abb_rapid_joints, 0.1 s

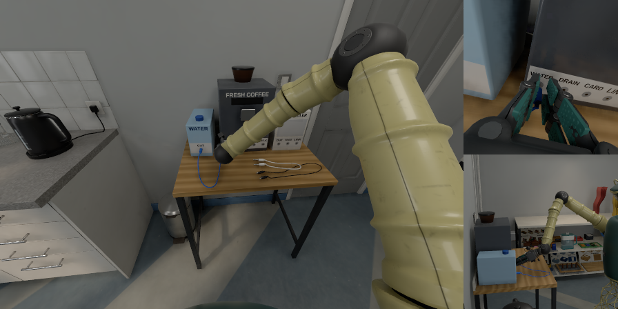R joints 127 7 37 107 36 55 133, 880 33 74, 91 0 -42, 0 -100 0, 15. Torso joints 525. Camera 138 0 540, 82 0 -57, 1 -100 0
MoveAbsJ [127.4,6.5,36.9,107.0,36.3,55.1,132.7], vmax, fine, tool0;
g_MoveTo 14.7;
Set_torso [524.5];

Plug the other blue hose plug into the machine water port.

MoveAbsJ [126.9,6.4,36.8,105.7,36.1,54.7,132.5], vmax, fine, tool0;
g_MoveTo 0.0;
